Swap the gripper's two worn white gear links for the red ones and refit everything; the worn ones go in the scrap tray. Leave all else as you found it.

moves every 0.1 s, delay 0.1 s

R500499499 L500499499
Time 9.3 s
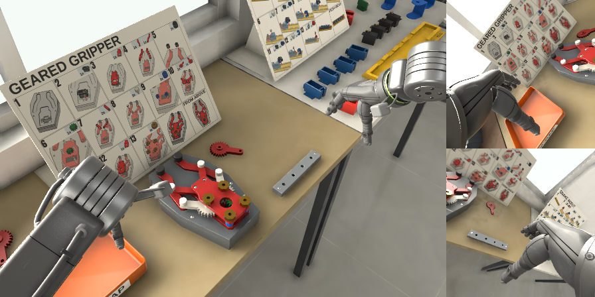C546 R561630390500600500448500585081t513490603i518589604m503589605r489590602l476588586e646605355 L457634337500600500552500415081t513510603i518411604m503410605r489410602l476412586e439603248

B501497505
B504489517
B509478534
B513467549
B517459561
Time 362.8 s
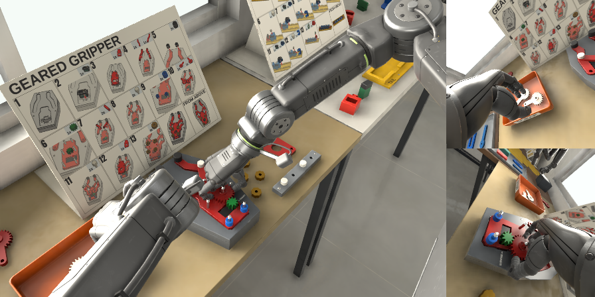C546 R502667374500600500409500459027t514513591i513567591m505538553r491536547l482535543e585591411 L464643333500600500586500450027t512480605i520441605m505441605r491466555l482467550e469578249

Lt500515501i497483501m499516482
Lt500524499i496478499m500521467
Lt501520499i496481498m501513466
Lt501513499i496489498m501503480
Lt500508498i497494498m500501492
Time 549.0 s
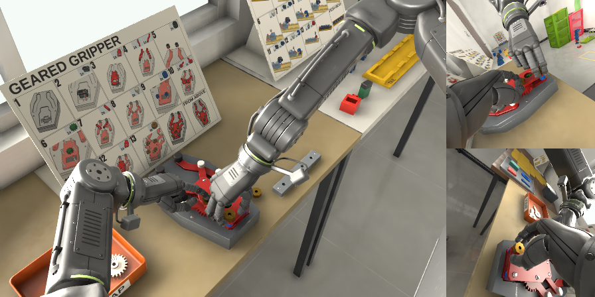C546 R505658356501600501416502445026t513520604i520558605m505559605r492533554l482533550e577575404 L483660358536593495432522430000t527435579i524407602m504467554r492469550l481469546e471614277

R500500500499443500500r500501501e496560514
R501500500499432499500
R501499498498426500500
R501499497498423500500e453529481 Li497512503
R501500497498422500500e444505470
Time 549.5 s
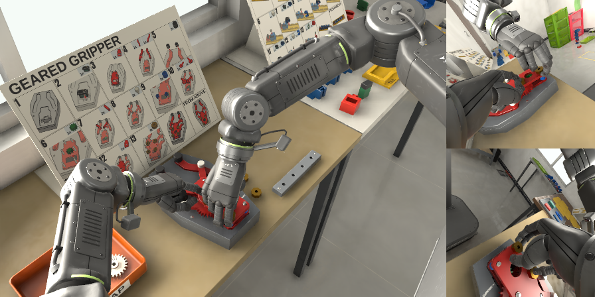C546 R505658357500600502484502401026t513520604i520558605m506559606r492534555l482533550e570596405 L483660359536593495432522430000t527435579i524408602m504467554r492469550l481469546e471613277

R500499498499436499500e450492469
R500499498500460499500
hold
R501500500501494500500
hold
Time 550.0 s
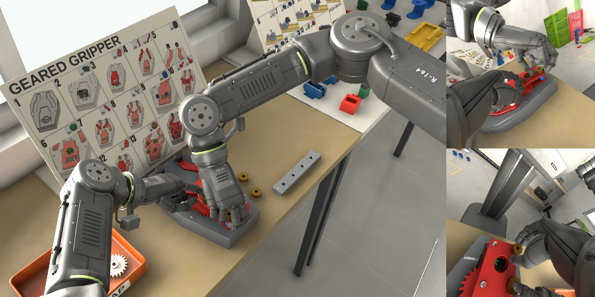C546 R505658356500600500549500413026t513520604i520558605m506559606r492534556l482533550e558594397 L483660359536593495432522430000t527435579i524408602m504467554r492469550l481469546e471613277

hold
R500500500
Rt500503500i500497500m500496500
R500500500500501500500t500504500i500495500m500494500
R500500500500504500500t500504500
R501500500500507500500i500499500m500498499e503497502
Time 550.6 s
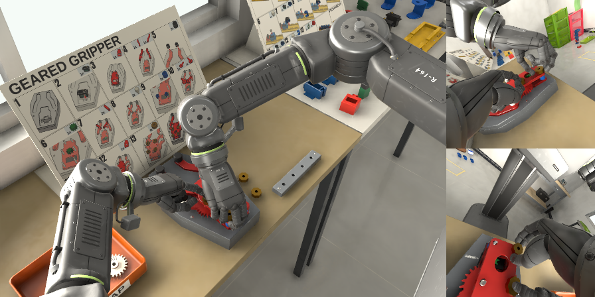C546 R505658356500600500549500413020t513523604i520555605m506555606r492534556l482533550e558594397 L483660359536593495432522430000t527435579i524408602m504467554r492469550l481469546e471613277

R501500500500515500500t500506498i499498499m500497498r500500499l500500499
R501500500501534500500t501510498i499496499m499496498r500500497l501500498
R500500500500554500500e535489520
R501499500500569500500t502510498i499495499m500495499r500500498l501501498
R501499500499576501500t502510497i499494498r500500498l501500498e544468516 Li496512503
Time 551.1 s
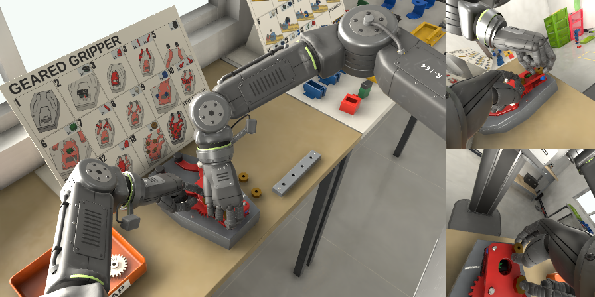C546 R505658357500600502510502401017t512525604i520555605m505554605r492534553l483533548e568590403 L483660359536593495432522430000t527435579i524408602m504467554r492469550l481469546e471613277

R500499499499578501500t503511497i499493498m500494498r500500498l500500498e533457505
R500499498499573502500r500500498l500500498
R500499498498556502500r500500498l500500498
R501499499498538502500e487442467 Li497512504
R502499499498524501500m500496499r500500498l500501498e488461473
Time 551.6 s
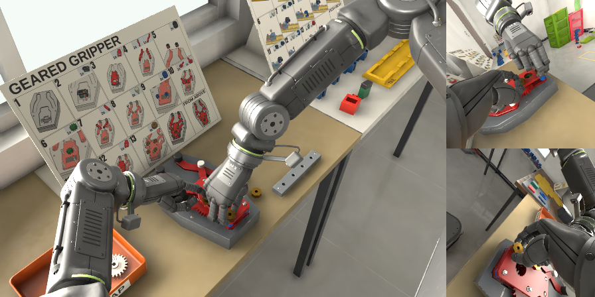C546 R505658356501600502424501435016t511524604i520553605m505552605r492534550l482533545e573567398 L484660359536593495432522430000t527435579i524408602m504467554r492469550l481469546e471614277

R502499499499517500500e493481485
R502500498499515499500 Li497512503
R501500498500515500500t504510498i499495499m500497499r500501499l500501499 Li497511503
R501499499500516500500t504511497m500496498
R500499500501516501500t504512496m500495498 Li496512503
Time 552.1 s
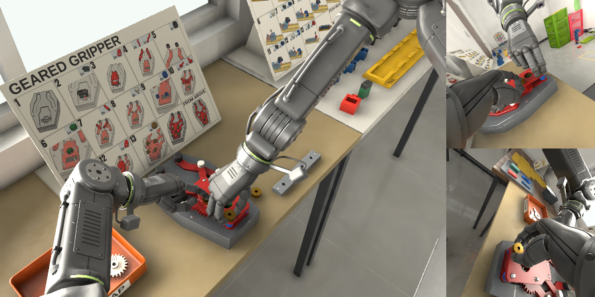C546 R505658356501600500410501455016t511524604i520554605m505553605r492534548l482535543e574567399 L483660359536593495432522430000t527435579i525408602m504467554r492469550l481469546e471613277

R500499500501516501500r499501499
R500500499501519501500t504511497i499494498
R500500499500535500500e499527510
R500500499500553500500
R500500499500568500500e469522493
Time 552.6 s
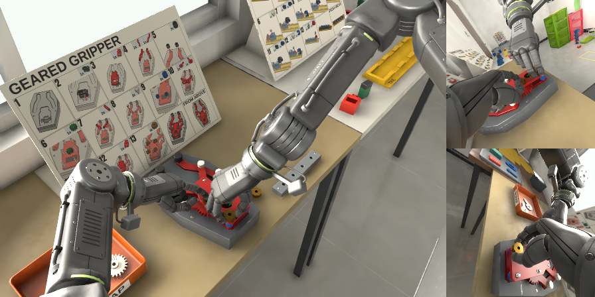C546 R505658356501600500401501485016t512525604i519554605m506553605r491535547l482535542e576577404 L484660359536593495432522430000t527435579i524408602m504467554r492469550l481469546e471613277

R500499499501575501500e451507476
R500500499501578501500e439481456
R500500499502578501500e434459434
R500499499502578500500e439452421
R500499500503575500500e450457419 Li496511503
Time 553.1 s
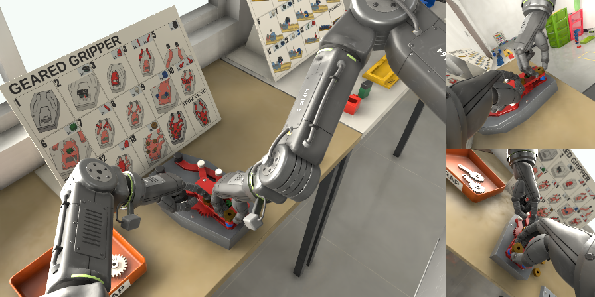C546 R505658356500600498445501583016t512524604i519553605m506553605r491535547l482535542e555570387 L484660359536593495432522430000t527435579i524408602m504467554r492469550l481469546e471613277

R500499500502555500500e467473439
R500499500502532500500
hold
R501499500
hold
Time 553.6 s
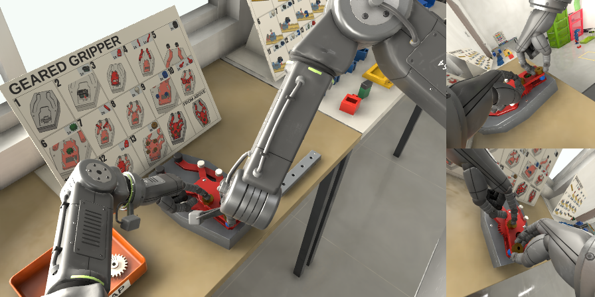C546 R505658356500600500490500600016t512524604i519553605m506553605r491535547l482535542e547563372 L483660358536593495432522430000t527435579i524407602m504467554r492469550l481469546e471613277

hold
R500499500500499500500t501506498i500497499m500498499
R500499500500497500500t499500500i500499500m500499500 Li497512504
R500499500500493500500t500499500i500501500m500501500
R500499500500486500500t500499500i500502500m500502500
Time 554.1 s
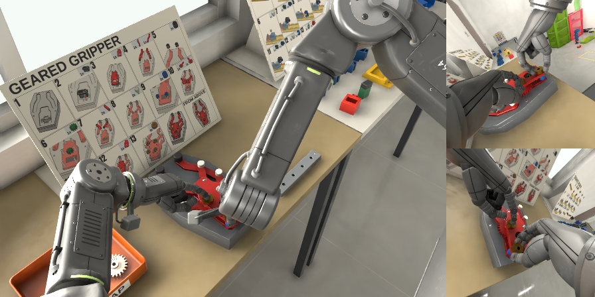C546 R505658356500600500487500599019t512523604i520554605m506554605r491535547l482535542e547563372 L483660358536593495432522430000t527435579i524407602m504467554r492469550l481469546e471613277

R501499500500467499500t501498500i500502500m500503500
R501499500500448499500t500498500i500503500m500503500e526505538
R501499500500432499500t500498500i500501500e539511553 Li497511503
R502500499499425500500t500499500i500501500m500502500r500499502l500499501e552528570
R502500499499423501500i500501500r500499505l500498504e561538572 Li498512503
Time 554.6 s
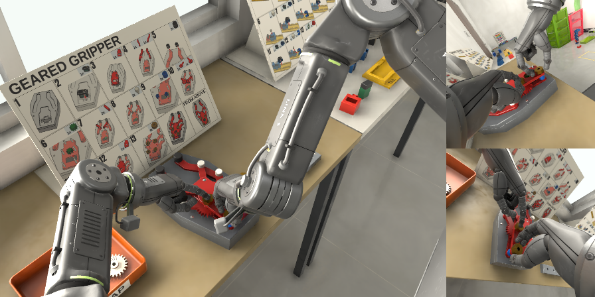C546 R505658356502600500428501569024t512520604i520557605m506558605r491535547l482535543e557565386 L483660358536593495432522430000t527435579i524407602m504467554r492469550l481469546e471614277

R502499500499423501500l500499503e564541564
R502499501499425501500l501499505e559536549 Li497512503
R502499501499427501500r500500502e544518529 Li497512503
R501499500499436502500l500500503
R498498501498447503500r500500502e506487497
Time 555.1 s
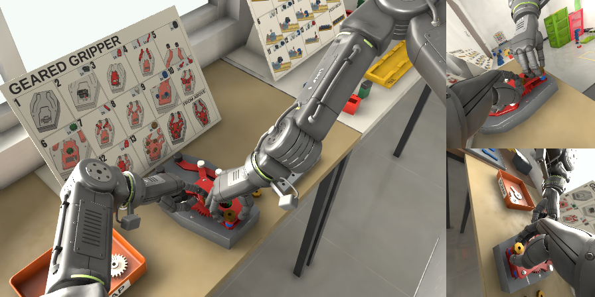C546 R506658356503600501404503474026t512520604i520558605m505558605r491534553l482533549e577575403 L484660359536593495432522430000t527435579i525408602m504467554r492469550l481469546e471613277

R496498501499456503500l500500501
R496498501499461502500r500500502
R498499500499454501500
R500500500499443500500e497562515
R501500499498432500500
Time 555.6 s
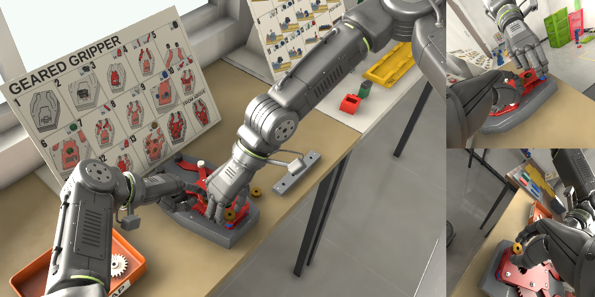C546 R505658357501600502438503421026t512520604i520558605m506559605r491534555l482533550e578585407 L483660359536593495432522430000t527435579i524408602m504467554r492469550l481469546e471614277

R501499499498426500500e467541492
R501499497498423500500
R501499497498422499500e444507470
R500500498498436499500e450493469
R500499498499459499500
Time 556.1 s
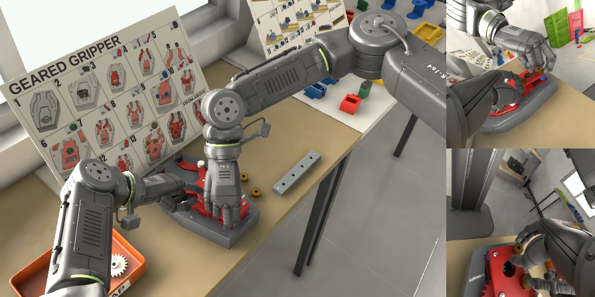C546 R505658356500600500534500406026t512520604i520558605m506559605r491534555l482533550e562595400 L483660359536593495432522430000t527435579i525408602m504467554r492469550l481469546e471613277

R500499499 Li496512503
hold
hold
hold
hold
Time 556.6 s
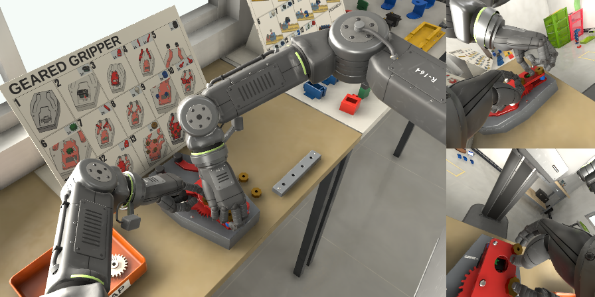C546 R505658356500600500550500413026t512520604i520558605m506559605r491534555l482533550e558593397 L484660359536593495432522430000t527435579i524408602m504467554r492469550l481469546e471613277

R500500500501502500500t500502500i500498500m500498500 Li497512504
R500500500501504500500t500505500i500495500m500495500
R500500500500507500500m500495500
R501500500500513500500t500503499i500499499m500498499
R501500500500532501500t501507498i500497499m499497498r500500498l500500499e522495514
R501500500501552501500t501512497i499495499m499495498l501500498 Li497512503
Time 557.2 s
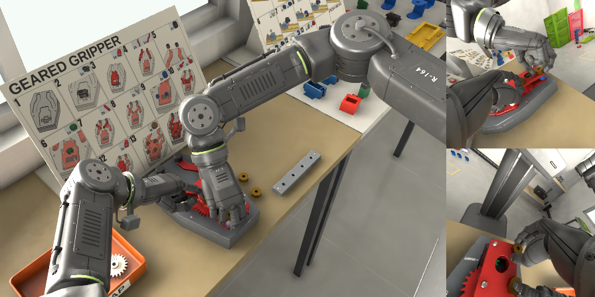C546 R505658356501600500541500409019t512524604i520555605m506555605r491534555l482533550e560593399 L483660358536593495432522430000t527435579i524407602m504467554r492469550l481469546e471613277

R501499500500568501500t502511497r500500498e544480522
R501499500500575501500i499494498r500500498l501501498
R501499500499578501500r500500498l501500498
R500499498499575501500i499493498r500500498l500500498
R500499498498559502500r500500498l500500498
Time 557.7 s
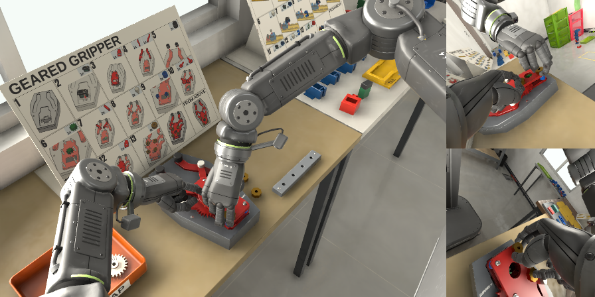C546 R505658357501600503451503413015t512526604i520555605m505553604r492534552l483533547e575579404 L484660359536593495432522430000t527435579i524408602m504467554r492469550l481469546e471613277

R501498499498540502500e488441467
R501499500498525501500i499495499r500500498l500500498e488461473
R502499500499518500500e494480485
R502499498499515500500t503509498i499496499m501499500r500501498l500501498
R501499498500515500500t503507499m501500500l500501499
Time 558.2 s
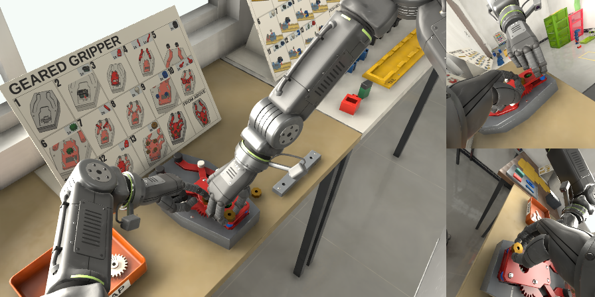C546 R505658357501600501414501448016t512525604i520554605m505553604r492534549l482533544e572563395 L483660359536593495432522430000t527435579i524408602m504467554r492469550l481469546e471613277

R500499499500515501500m500498500
R500499499500516501500t504509498i499495499m500497499r500501499l500501500
R500499499500516501500t504510497i499494498
R500500499500518500500t504511497m500497498
R501500499501533500500r500501499
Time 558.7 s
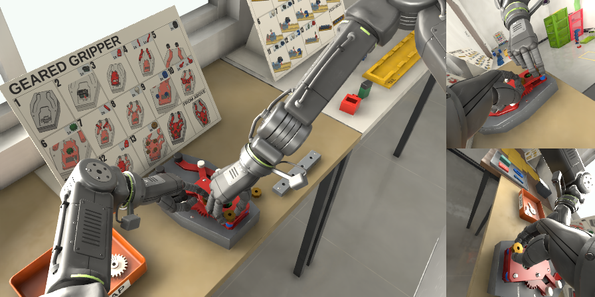C546 R505658357500600500406500467016t511525604i519554605m505553605r492535547l482535543e577573403 L483660359536593495432522430000t527435579i525408602m504467554r492469550l481469546e471613277

R500500499501552500500m500497499 Li496511503
R500500499501568500500e471528496
R499499499500575501500e453508478
R500499498500577501500e439479455
R500499498501578501500e434456434
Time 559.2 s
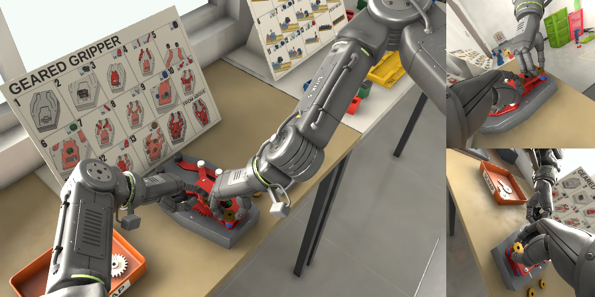C546 R505658356501600499409502542016t512526604i520555605m505553605r492536547l482535543e566579399 L484660359536593495432522430000t527435579i524408602m504467554r492469550l481469546e471614277

R500500499502578500500e437448418
R500499500503576500500e447457416
R500499500503557500500e465472436
R500499500502534500500
hold
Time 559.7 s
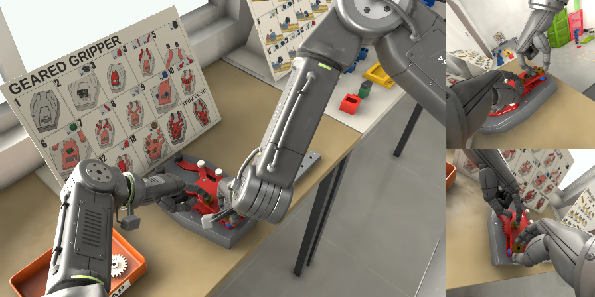C546 R505658356500600500486500599016t510525604i519554605m505553605r492536547l482535543e547564373 L483660358536593495432522430000t527435579i524407602m504467554r492469550l481469546e471614277

R501499500t507511497
hold
Li497512504
hold
Rt505508498i499496499m500497499
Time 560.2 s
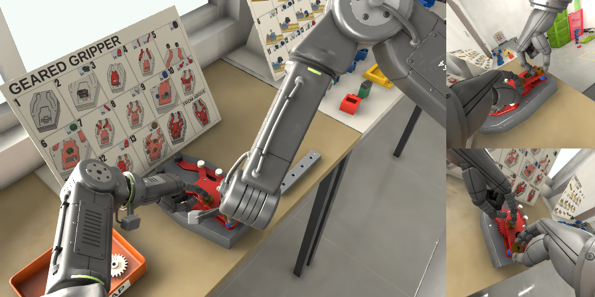C546 R505658356500600500490500599016t510525604i519554605m505553605r492536547l482535543e547563371 L483660358536593495432522430000t527435579i524407602m504467554r492469550l481469546e471614277

R500500500500499499500t502502500i500499500m500499500
R500499500500497499500t500499500i500501500m500501500 Li498512503
R501499500500493499500t500499500i500501500m500502500
R501499500500486500500t501499500i500502500m500502500
R501499500500469500500t501498500i500503500m500503500
R501499499500451500500e524505536
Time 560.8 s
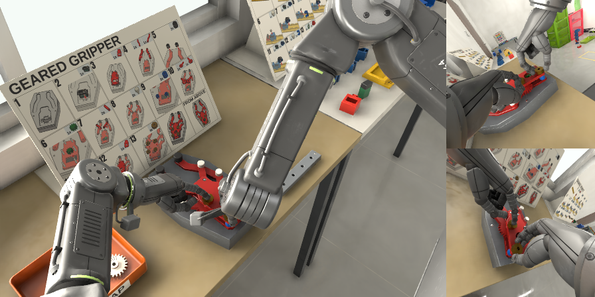C546 R505658356500600500480500598020t510523604i519556605m505556605r492536547l482535543e549562373 L483660359536593495432522430000t527435579i524407602m504467554r492469550l481469546e471614277

R501499499500439499500i500500499e534511549
R502500499499433499500t501498500i500499500m500501500r500500501l500499502e544524562 Li497513503
R502500500499432500500i500500501m500501500r500498505l500499503e552532564
R502499500499431501500t502499500i500501501r500499504l500499502e558537562
R502499501500431501500r500497504l501498503e557535551 Li497513504
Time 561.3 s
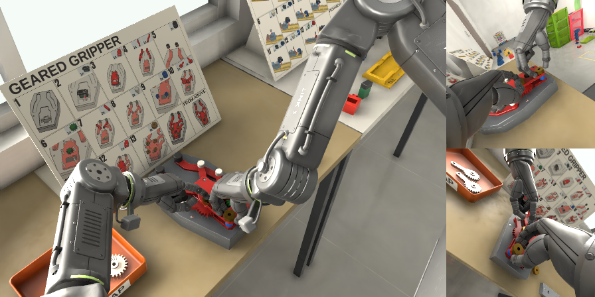C546 R505658356502600500414502550025t511520604i519557605m505558605r492535550l481534545e565570395 L483660359536593495432522430000t527435579i524408602m504467554r492469550l481469546e471613277

R501500501500433501500r500498503l501499503e549531538
R500500501499441501500r500499503e534517522
R500499500499451501500
R500499500498458501500l500500502
R498498500499462502500r500500501e499490496
